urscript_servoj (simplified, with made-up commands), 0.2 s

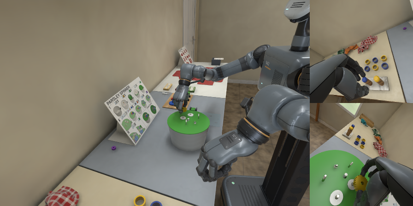R joints 49 34 -42 108 61 -75 3, 554 23 180, -1 -1 -100, 46 89 -1, 21, tips 16 21 108, 26 71 109, 6 45 64, -13 42 57. L joints 97 126 -101 100 -80 52 -172, 475 520 288, -1 -1 -100, -97 -25 1, 23, tips 16 -27 124, 25 -67 125, 6 -67 125, -13 -40 66. Torso joints 693. Base. Camera 565 834 662, 15 -87 -47, -99 -13 -7
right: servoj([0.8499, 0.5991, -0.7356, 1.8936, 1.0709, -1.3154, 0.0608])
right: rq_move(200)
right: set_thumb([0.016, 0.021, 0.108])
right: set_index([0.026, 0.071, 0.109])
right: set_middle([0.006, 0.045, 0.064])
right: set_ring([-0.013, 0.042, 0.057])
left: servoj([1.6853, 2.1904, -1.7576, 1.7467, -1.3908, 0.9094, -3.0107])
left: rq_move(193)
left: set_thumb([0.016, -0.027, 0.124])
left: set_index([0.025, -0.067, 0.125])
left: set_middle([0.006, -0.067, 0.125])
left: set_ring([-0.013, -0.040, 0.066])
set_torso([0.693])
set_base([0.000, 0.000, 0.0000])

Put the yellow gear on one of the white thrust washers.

right: servoj([0.8487, 0.5640, -0.7735, 1.8504, 1.0565, -1.2809, 0.0230])
right: rq_move(239)
right: set_thumb([0.017, 0.025, 0.107])
right: set_index([0.025, 0.066, 0.108])
right: set_ring([-0.013, 0.041, 0.057])
left: servoj([1.6855, 2.1913, -1.7578, 1.7471, -1.3895, 0.9094, -3.0117])
left: set_thumb([0.017, -0.027, 0.124])
left: set_ring([-0.013, -0.041, 0.066])
set_base([0.000, 0.000, 0.0001])
